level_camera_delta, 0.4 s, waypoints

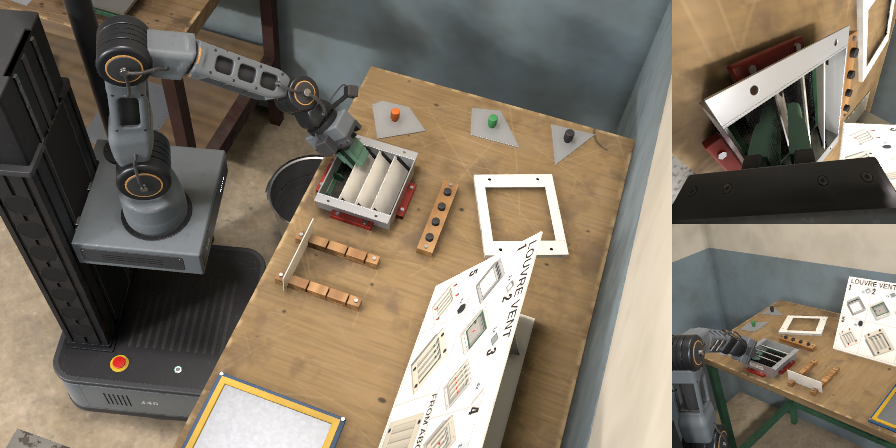R 55 1340 1114, 66 71 -26, 66 -71 -26, 12. Base. Camera 1386, 1 82 58, 100 -1 0

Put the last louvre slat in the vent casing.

R480479507 B500500500
